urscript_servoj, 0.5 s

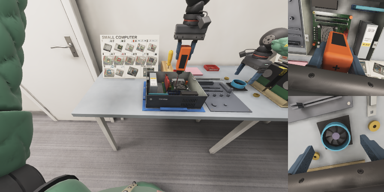R joints 102 69 -92 98 -85 98 -67, 751 -523 81, 0 0 -100, 99 12 0, 100. L joints 134 17 -110 105 130 -76 75, 620 -103 232, 0 -1 -100, 0 100 -1, 42. Torso joints 448. Base. Camera 144 8 394, 74 11 -67, 15 -99 -1
servoj([1.7808, 1.2010, -1.6120, 1.7173, -1.4799, 1.7068, -1.1751]) # right
rq_move(23) # right
servoj([2.3396, 0.3044, -1.9216, 1.8352, 2.2639, -1.3350, 1.3127]) # left
rq_move(158) # left
set_torso([0.448])
set_base([0.000, 0.000, 0.0000])

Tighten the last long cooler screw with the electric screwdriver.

servoj([2.3281, 0.3080, -1.9281, 1.8479, 2.2490, -1.3220, 1.3190]) # left
rq_move(182) # left
set_base([0.000, 0.000, -0.0006])
